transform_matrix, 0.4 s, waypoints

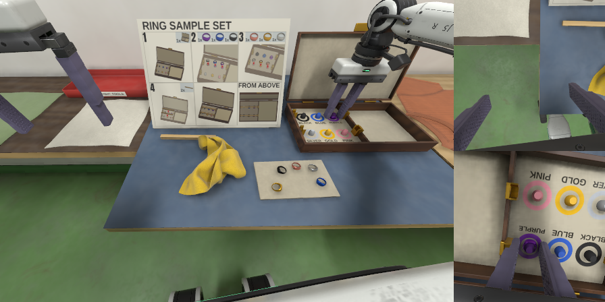R 551 -432 34, 0 0 -100, 14 99 0, 32. L 431 241 181, 0 0 -100, 0 -100 0, 128. Base. Head -9 49. Camera 147 -12 374, 65 -10 -75, -15 -99 0
right matrix: -0.990 0.140 -0.003 0.551 0.140 0.990 -0.001 -0.432 0.003 -0.001 -1.000 0.034; gripper: 0.032
left matrix: 1.000 0.000 0.000 0.431 0.000 -1.000 0.000 0.241 0.000 0.000 -1.000 0.181; gripper: 0.128
base: 0.000 0.000 0.000
head: -0.150 0.850

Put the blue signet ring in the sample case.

right matrix: -0.983 0.182 -0.002 0.538 0.182 0.983 0.000 -0.423 0.001 -0.001 -1.000 0.088; gripper: 0.029
